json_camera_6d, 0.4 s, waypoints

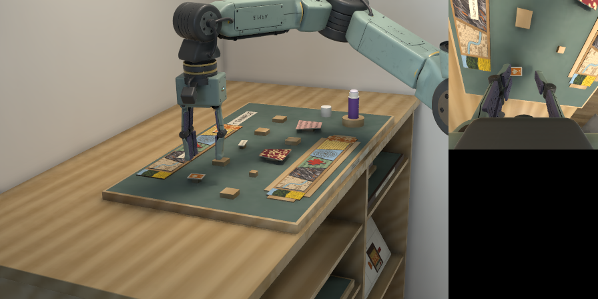R -37 -1 1363, 5 94 32, 96 5 -28, 45. Camera 527, -4 -94 -33
{"arm": {"position": [-0.037, -0.001, 1.363], "rotation": [0.283, -0.324, 0.903, 0.958, 0.048, -0.284], "gripper": 0.045}}

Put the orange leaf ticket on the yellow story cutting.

{"arm": {"position": [-0.055, 0.010, 1.361], "rotation": [0.283, -0.322, 0.903, 0.958, 0.058, -0.280], "gripper": 0.045}}
